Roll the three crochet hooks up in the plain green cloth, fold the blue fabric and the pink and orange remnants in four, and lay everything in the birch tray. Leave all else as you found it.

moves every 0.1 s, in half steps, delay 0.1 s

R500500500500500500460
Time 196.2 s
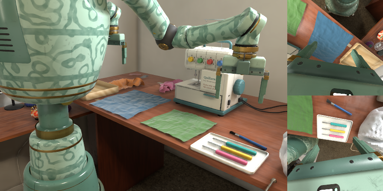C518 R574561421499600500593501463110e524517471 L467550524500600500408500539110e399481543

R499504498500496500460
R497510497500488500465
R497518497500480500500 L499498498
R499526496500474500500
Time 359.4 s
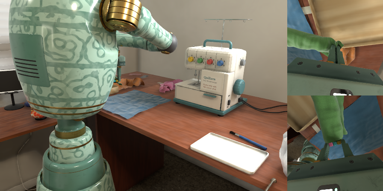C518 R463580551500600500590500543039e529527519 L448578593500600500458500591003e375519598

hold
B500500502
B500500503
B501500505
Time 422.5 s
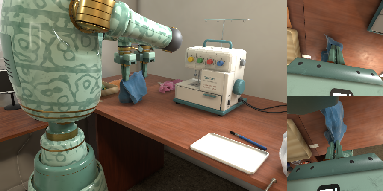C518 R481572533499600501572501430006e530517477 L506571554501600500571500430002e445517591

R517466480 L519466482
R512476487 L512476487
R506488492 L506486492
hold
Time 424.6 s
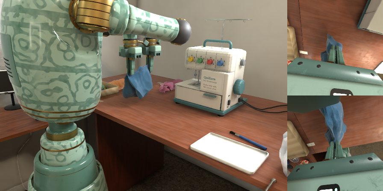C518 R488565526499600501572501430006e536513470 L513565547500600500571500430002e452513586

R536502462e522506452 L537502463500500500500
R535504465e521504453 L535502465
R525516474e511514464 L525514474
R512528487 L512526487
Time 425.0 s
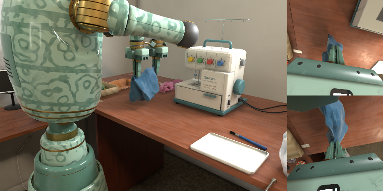C518 R495567519499600501572501430006e539516460 L520567540500600500571500430002e459514578

R495534504 L495534504
R480536517 L481536518
R472534526 L471534527
R469532529 L468530530
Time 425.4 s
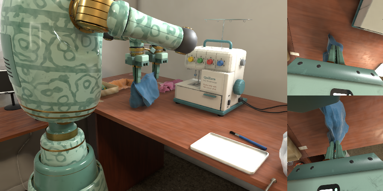C518 R492575522499600500572501430006e537521463 L518574543500600500571500430002e455519580

R468528530 L466528529
R466526531 L466526529
R469526532e472528532 L466526531
R468526530 L466526531
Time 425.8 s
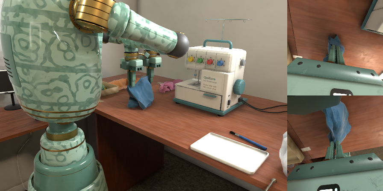C518 R485581528499600500571501430006e531526471 L511580549501600500571500430002e448523586

R468526530 L466526531
R466526531 L466524531
R468524533 L466524531
R466524531 L466524531
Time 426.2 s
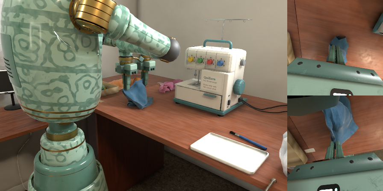C518 R478587535499600500572501430006e524530478 L504586556500600500571500430002e440526591

R468526530 L468524530
R469528529 L468526530
R469530529499500498500 L469528529499500498500
R469528529497500497500 L468530527
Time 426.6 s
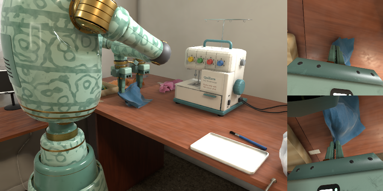C518 R472593542499600500571500430006e516534484 L497592563501600500571499430002e432529595

R471530527499500496500 L469530529497500497500
R472532526499500496500 L471532527
R472534526 L471534525497500497500
R474532525499500498500 L473532523497500497500
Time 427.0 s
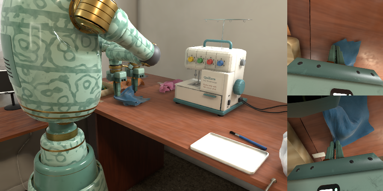C518 R465600548502600498571497430006e506536490 L491599569503600498571496430002e423532597

R481526518499500498500 L479526518
R488518513 L488518513499500498500
R494510505 L495510507
hold
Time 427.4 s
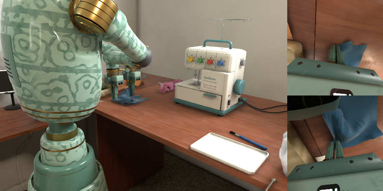C518 R462604551503600497571496430006e500538492 L488603572504600496571495430002e418534598

L499500498
hold
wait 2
R499484498503500503500 L500484500503500503500
R499468498507500505500 L500466500506500508500
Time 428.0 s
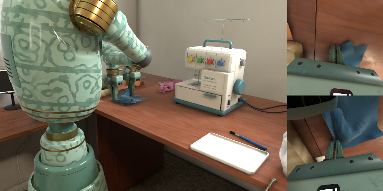C518 R462603551502600498571497430006e501538492 L487602572503600497571496430002e419534598

R499450498511500509500 L502450499510500512500
R500440497512500514500e538492480 L502440499512500514500
R499434498514500517500 L501434502516500515500
R496434501517500517500 L500432503518500519500
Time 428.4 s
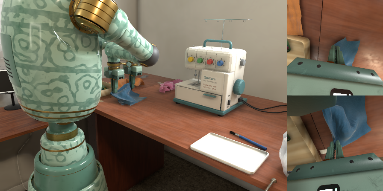C518 R462591551493599507571510430006e509536488 L488590572494600506571508430002e426526599

R494436502520500520500 L497432503521500524500
R494436505524500525500 L495434504522500526500
R492438506525500526500 L492436506525500526500
R487440509525498526500 L489436509526500528500
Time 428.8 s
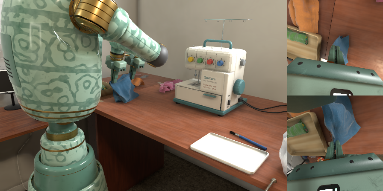C518 R461577552477594524567533434006e517536481 L487577573478595522568531434002e437513597

R482446513524498525500 L488442513526500528500
R482452516524500525500 L485448516525500526500
R485464513520500520500e496528477 L486460514520500520500
R489476509514500514506 L491472511513500515500
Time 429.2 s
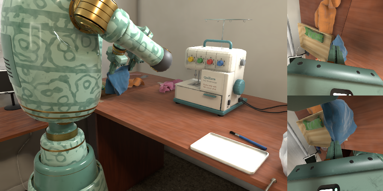C518 R458567555461584538560554441002e519540475 L484566576462584538560554441002e446500593

R493488504 L494484505
L498494501503500503500
R497498500
hold
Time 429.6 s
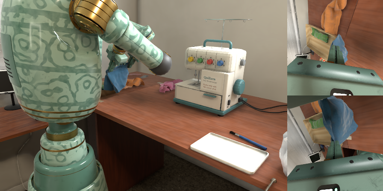C518 R458565555459581541558558443002e518542474 L483564577458582540558558443002e448497592

hold
hold
hold
hold
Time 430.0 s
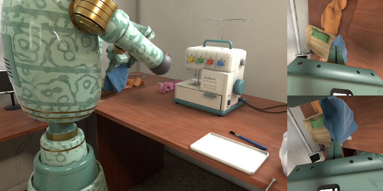C518 R457565555459581541558558443002e518541474 L483564577459582540558558443002e448497592

hold
hold
hold
hold
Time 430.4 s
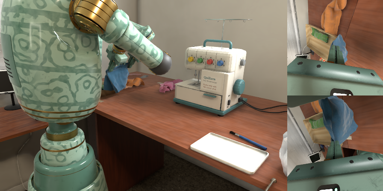C518 R457565555459582541558558443002e518541474 L483564577459582540558558443002e448497592

hold
R503510495 L503510495
R509522489 L507522489
R515534484 L514532483
R520538478 L519536479
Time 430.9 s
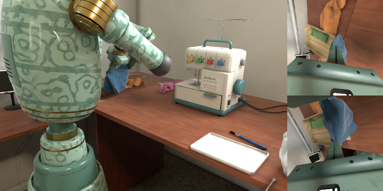C518 R459568554459581541558558443002e519544471 L484568575458582540558558443002e450501590

R526536472 L524534472499500498500e520538478
R531528468499500498500 L530528467499500496500
R534522466497500497500 L533522464499500496500
R535518465496500498500 L535518465497500497500
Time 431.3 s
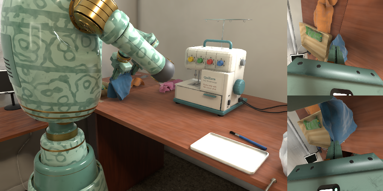C518 R465575548459582541558557443002e522547462 L490575569459582540559557443002e455507584

R536516462496500498500 L537518463496500495500
R537516463496500495500 L537518463495500494500
R537520463492500491500 L534520463494500492500
R535524465488500489500 L535522465491502489500
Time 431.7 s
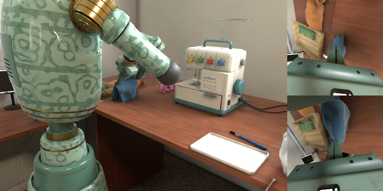C518 R473579541462584538560554441002e526546454 L498579561462585537561553441002e460512577

R535524465487500488500 L535524465488500486500
R535526465487500488500 L535526465488500486500
R535530465487500488500e509496482 L534530466487500485500
R534530466486500486500e507498486 L534532466484500485500
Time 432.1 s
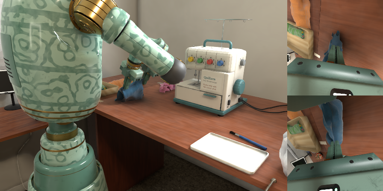C518 R480585533469590530564543437002e529544450 L506584554469590530565543437002e461519572

R534534466484500485500 L532534467484500485500
R531536468483500483500 L531536468486502483500
R531536468483500483500 L531538468484502482500
R531538468486500483500 L529538470484500482500
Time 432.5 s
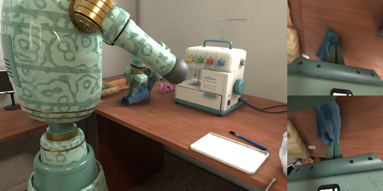C518 R488593526480596519568528433002e530543449 L513592547480596519568528433002e461526569

R529540470487500485500 L529540473486500483500
R526538472486500486500 L526540472487500485500
R522530479488500489500 L520532478490500488500
R514520486492500491500 L514522486492500491500
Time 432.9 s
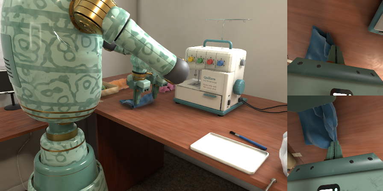C518 R494601520490599509571514431002e530544448 L519601541490599509571513431002e459532566

R506510492 L508510494495500494500
R502502499499500498500
R500500500
hold
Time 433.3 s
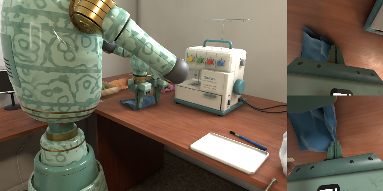C518 R495603519493600507571510430002e530544449 L520603540494600506571509430002e459533566

hold
hold
R499500498500500500528 L499498498500500500528
hold
hold
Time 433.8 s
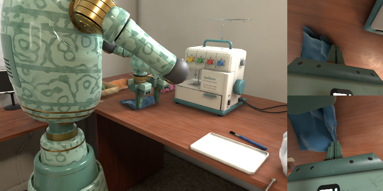C518 R495603518493600507571510430002e530544448 L520603539494600506571509430031e459533566

hold
hold
hold
R500494500 L502496499
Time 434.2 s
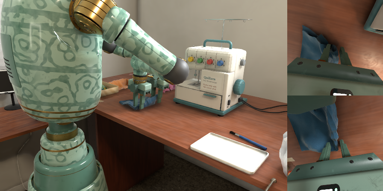C518 R495603518493600507571510430030e530544448 L520603539494600506571509430030e459533566

R506482495 L507484489
R509464489497498497500 L513464481497500497500
R505442485492490491500 L510442481494500492500
R502434487490482488500 L502436490491496489500
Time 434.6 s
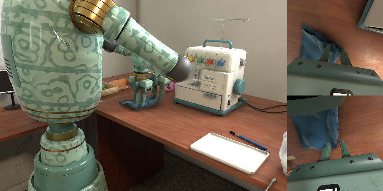C518 R497596516496600505573506432030e533539449 L522595536496600504571505430030e460530567

R499450493491474489500 L490450503492488494500
R497472497493468495500 L482470513495480497500
R499486498497464500500 L475484516499476498500
R497492500498462501500 L472490519500476500500
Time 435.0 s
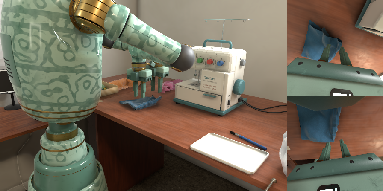C518 R497589515500600500587500450030e535533453 L519588538500600500580500440030e456528575

R496492498499462498500e497504500 L470492520500474500500
R496492498499464498500 L471492522498474501500
R497492500500464500500 L471492522500474503500
R497492500500464500500 L471492522501476502500
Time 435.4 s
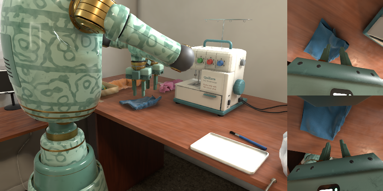C518 R496587515500600500597500476030e535533453 L513586543500600500590500456030e451526581

R497494500500464500500 L470492520500476500500
R496494501499464498500 L470492520500474500500
R496496501497464500500 L472492519500474500500
R496496501498464501500 L470494517500474500500
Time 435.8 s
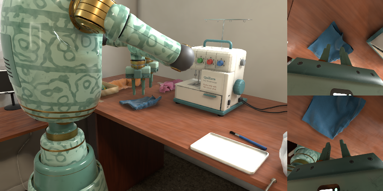C518 R496586515500600500600500503030e535533454 L507585548501600500597499474030e446525587

R496496501500466500500 L468496512500472503500
R494496502500470500500e494508502 L465496506500468503500
R494498502500474500500 L461498497500466500500
R495500504500476500500 L457502489500466500500
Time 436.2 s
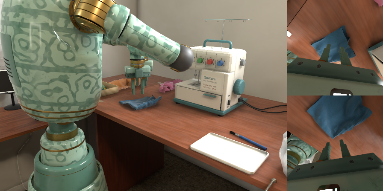C518 R495586516500600500596500526030e534534454 L499584549500600500600500497030e441523592

R497498503499476498500 L457504487501464502500
R497498503499478498500 L458502488501464502500
R495500504500478500500 L457502487500464500500
R493502504500476500500 L457502487500462500500
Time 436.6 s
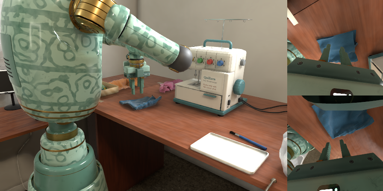C518 R494586517500600500591500543030e533535456 L490585546500600500597500523030e437522595

R493500504500476500500 L457502487498462501500e481504511
R495500504500478500500 L458502488498464501500e479506510
R497500505500478500500 L457502487500464500500
R495502504500476500500 L457502487501464502500
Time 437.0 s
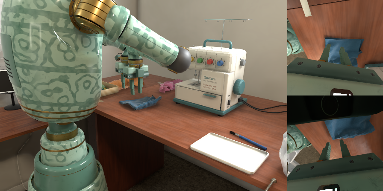C518 R493586518500600500582500558030e533536457 L481586544500600500587500549030e432523597

R494502502500476500500 L457502487501464502500
R495500504500478500500e493510504 L461502488500466500500
R495500504500484500500 L468502490498472501500
R496500501500490500500 L479500494498482501500
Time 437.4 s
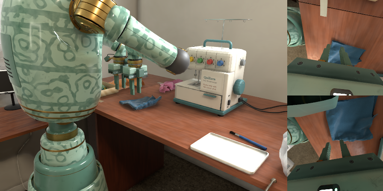C518 R492586519500600500572500570030e531537457 L473586541500600500572500569030e429523599

L489500496
hold
hold
L495512504497500497532
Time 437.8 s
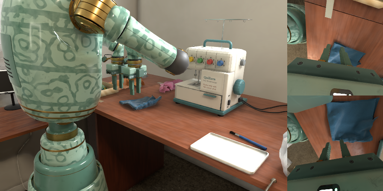C518 R492586519500600500570500571030e531537457 L471586541500600500570500571030e429523599

L489524509495500494500
L482538516494500492500
L480546520491500489500
L478550521490500488500
